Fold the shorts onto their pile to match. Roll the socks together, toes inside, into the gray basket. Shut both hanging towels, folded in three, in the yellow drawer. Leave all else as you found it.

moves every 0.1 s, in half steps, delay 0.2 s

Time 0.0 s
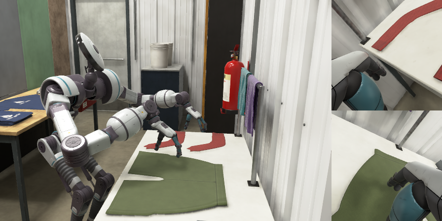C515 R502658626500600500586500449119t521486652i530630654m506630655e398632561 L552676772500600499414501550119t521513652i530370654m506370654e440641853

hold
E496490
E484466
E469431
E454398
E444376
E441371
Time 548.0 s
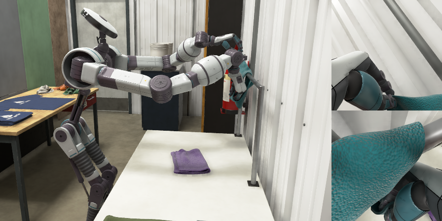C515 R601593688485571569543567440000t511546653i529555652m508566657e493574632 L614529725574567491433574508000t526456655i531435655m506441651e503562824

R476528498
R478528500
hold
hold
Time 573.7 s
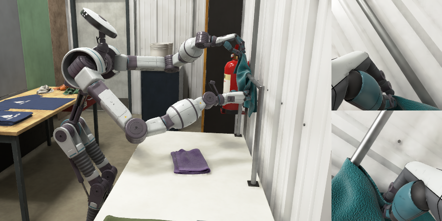C515 R618589681567498574574500433000t521549654i531564655m505561655e461629619 L613529706574567491434574508000t526456655i531435655m506441651e509561809

hold
R502504500
R502494498t504535484
R502494498t503523490i498486494m501498496
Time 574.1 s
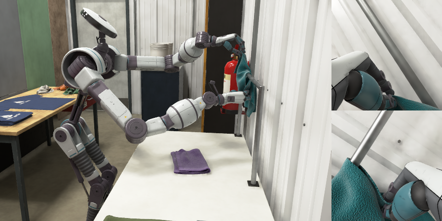C515 R617589681567498574574500433000t521549654i531564655m505561655e461629619 L613529706574567491434574508000t526456655i531435655m506441651e509561809

Rt501499497i499508499m501514500
Rt500481499i499523499m501520500
Rt501478500i499523499m501524500
Rt501481501i499519499m500515500 L500500500
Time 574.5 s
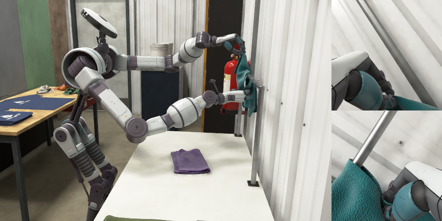C515 R618588681567500574574500433001t520548652i531568655m505569654e461627618 L614529706574567491434574508000t526456655i531435655m506441651e509561809

Rt500493500i500506500
Rt500499500
hold
R498496498502500500500i500499500 L500498500
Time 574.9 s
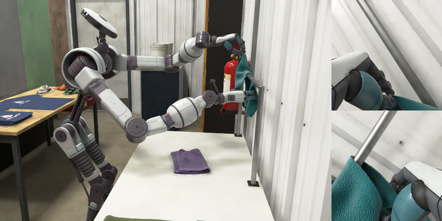C515 R618588681567500574574500433041t521527653i530590654m506588654e461627618 L614529706574567491434574508000t526456655i531435655m506441651e509561809

R498490496504500498500 L500496502
R498484494504500496500 L498492502
R498480494504500496500 L498492502
R498478492504500494500 L498490502
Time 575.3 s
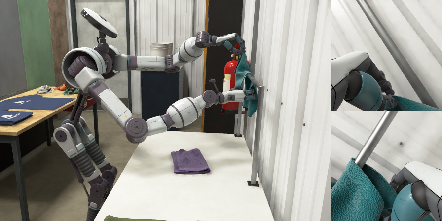C515 R618587680567498574574500433041t521528653i530588654m506588654e461627618 L614528706574567491434574508000t526456655i531435655m506441651e509560809

R498476492506500494500 L498488504
R498476492506500494500e500500500 L498488504
R498470490508500494500 L498486504
R498472490508500494500 L498488504
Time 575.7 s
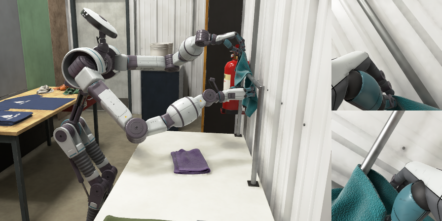C515 R617582679567493574574500433041t521528653i530588654m506588654e461628619 L613526706574567491434574508000t526456655i531435655m506441651e509559809

R498476492506500494500 L498488504
R500478492506500494500 L500490504
R500478494506500494500 L500488502
R500482494 L500490502
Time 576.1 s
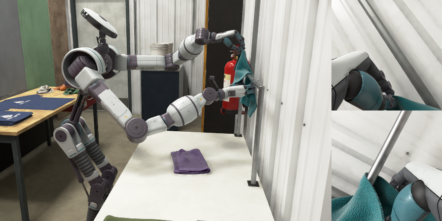C515 R617576677567487574574500433041t521528653i530588654m506588654e462628619 L613524707574567491433574508000t526456655i531435655m506441651e509558809

R500486496504500496500 L498492502
R500490496 Le500492502
hold
hold
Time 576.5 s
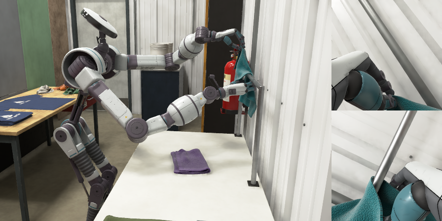C515 R617572675566483573574500433041t521528653i530588654m506588654e462628620 L613522707574567491433574509000t526456655i531435655m506441651e509557809

hold
hold
L500500500
L498500500
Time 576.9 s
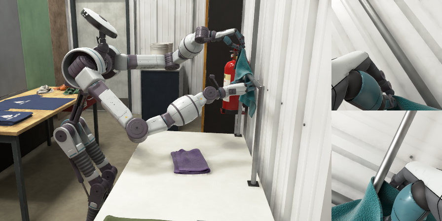C515 R617572675566482573574500433041t521528653i530588654m506588654e462628621 L613522707574567491433574508000t526456655i531435655m506441651e509556809

L496500500
hold
hold
hold
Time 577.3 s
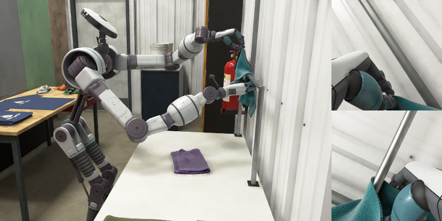C515 R617572675566482573574500433041t521528653i530588654m506588654e462628621 L612522707574567491433574508000t526456655i531435655m506441651e509556809

hold
R498498490
R496498480502500498500
R496496472504500496500
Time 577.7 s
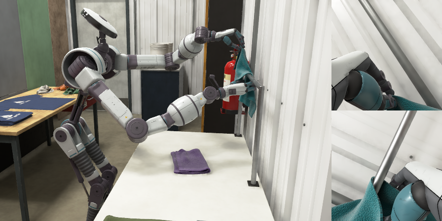C515 R617572675566482573574500433041t521528653i530588654m506588654e462628621 L612522707574567491433574508000t526456655i531435655m506441651e509557809

R498498474504500496500
R500496484
R500500494
hold
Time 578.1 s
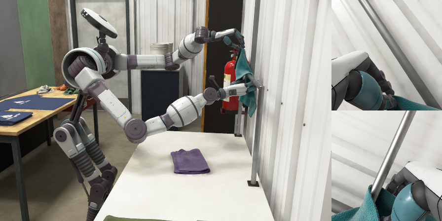C515 R616571670566480573574500433041t521528653i530588654m506588654e461629619 L612522707574567491433574508000t526456655i531435655m506441651e509557809

Rt500501500i500499500m500499500
Rt500504500i500496500m500495500 L500498500
hold
Rt500504500i500496500m500495500
